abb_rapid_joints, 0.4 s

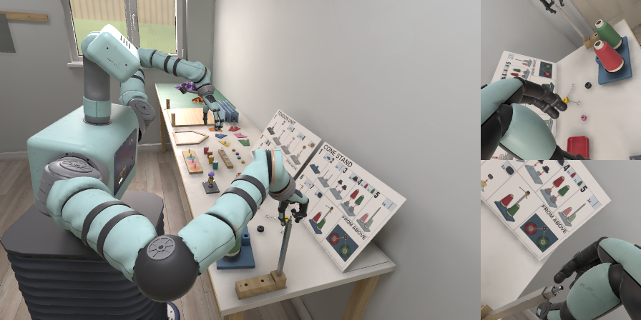R joints 81 62 -55 104 93 -86 67, 562 -158 245, 0 0 -100, 95 33 0, 16, tips 13 19 104, 13 60 105, 5 37 63. L joints 62 135 -48 132 159 -56 -20, 330 325 312, 1 0 -100, -70 72 0, 58, tips 13 -4 105, 20 -74 106, 5 -75 106. Torso joints 235. Base. Camera 376 -724 701, 7 89 -46, 100 -3 8
T_ROB_R: MoveAbsJ [80.6,62.1,-55.0,104.2,93.5,-85.7,66.9], vmax, fine, tool0;
T_ROB_R: g_MoveTo 16.4;
T_ROB_R: Set_thumb [12.8,19.3,104.5];
T_ROB_R: Set_index [13.2,59.8,105.3];
T_ROB_R: Set_middle [5.2,36.9,62.5];
T_ROB_L: MoveAbsJ [62.2,134.7,-48.2,132.3,159.0,-55.6,-20.2], vmax, fine, tool0;
T_ROB_L: g_MoveTo 58.4;
T_ROB_L: Set_thumb [12.9,-3.7,104.6];
T_ROB_L: Set_index [19.9,-74.2,105.5];
T_ROB_L: Set_middle [5.0,-75.1,105.7];
Set_torso [235.5];
Set_base [0.0,0.0,0.0];

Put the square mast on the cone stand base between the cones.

T_ROB_R: MoveAbsJ [77.9,61.6,-55.6,105.1,89.8,-83.5,67.0], vmax, fine, tool0;
T_ROB_R: g_MoveTo 16.0;
T_ROB_R: Set_thumb [12.8,19.9,104.4];
T_ROB_R: Set_index [13.2,60.0,105.3];
T_ROB_R: Set_middle [5.1,36.8,63.1];
T_ROB_L: g_MoveTo 58.0;
T_ROB_L: Set_thumb [13.0,-3.7,104.6];
T_ROB_L: Set_index [19.9,-74.3,105.5];
Set_base [0.1,-0.1,0.0];
